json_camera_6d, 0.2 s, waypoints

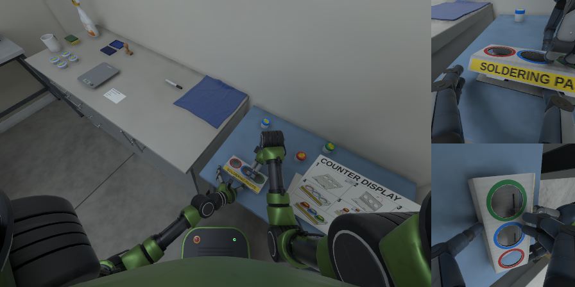R 179 139 838, -31 79 53, -53 32 -79, 60, tips 0 -40 137, 12 38 138, -12 37 138. L 83 156 847, 30 -49 82, 91 39 -10, 126, tips 0 75 145, 12 -74 147, -12 -74 147. Base. Camera 830, 0 -51 -86
{"right": {"position": [0.179, 0.139, 0.838], "rotation": [0.791, 0.527, -0.310, -0.525, 0.325, -0.786], "gripper": 0.060, "thumb": [0.000, -0.040, 0.137], "index": [0.012, 0.038, 0.138], "middle": [-0.012, 0.037, 0.138]}, "left": {"position": [0.083, 0.156, 0.847], "rotation": [0.275, -0.776, -0.568, 0.914, 0.395, -0.098], "gripper": 0.126, "thumb": [0.000, 0.075, 0.145], "index": [0.012, -0.074, 0.147], "middle": [-0.012, -0.074, 0.147]}, "base": [0.000, 0.000, 0.000]}

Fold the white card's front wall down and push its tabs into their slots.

{"right": {"position": [0.178, 0.142, 0.838], "rotation": [0.792, 0.525, -0.310, -0.522, 0.319, -0.792], "gripper": 0.044, "thumb": [0.000, -0.028, 0.136], "index": [0.012, 0.037, 0.138], "middle": [-0.012, 0.038, 0.138]}, "left": {"position": [0.080, 0.163, 0.859], "rotation": [0.332, -0.763, -0.555, 0.904, 0.425, -0.044], "gripper": 0.126, "thumb": [0.000, 0.080, 0.143], "index": [0.012, -0.074, 0.147], "middle": [-0.012, -0.074, 0.147]}, "base": [0.000, 0.000, 0.000]}
